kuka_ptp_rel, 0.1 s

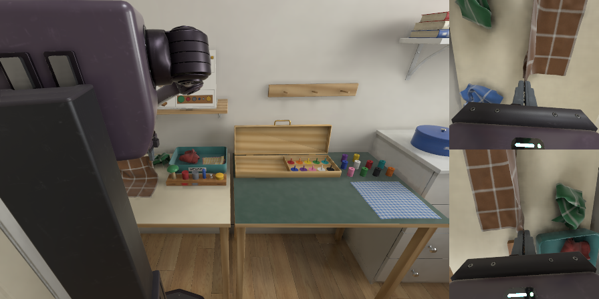R joints 73 6 -109 56 -56 -6 66, 554 -23 938, 11 6 -99, 96 -26 10, 2. L joints 64 19 -81 33 -65 -8 -5, 617 216 937, 6 -10 -99, -97 25 -8, 2. Torso joints 944. Base. Camera -431 -188 1482, 86 -19 -48, -23 -97 -2

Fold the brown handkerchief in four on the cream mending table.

R: PTP_REL {A1 0.01, A2 -0.04, A3 0.01, A4 0.02, A5 -0.04, A6 -0.04, A7 0.05}
R: GRIP(0.0)
L: PTP_REL {A1 -0.02, A2 0.13, A3 0.03, A4 0.18, A5 0.00, A6 -0.01, A7 0.03}
L: GRIP(0.0)
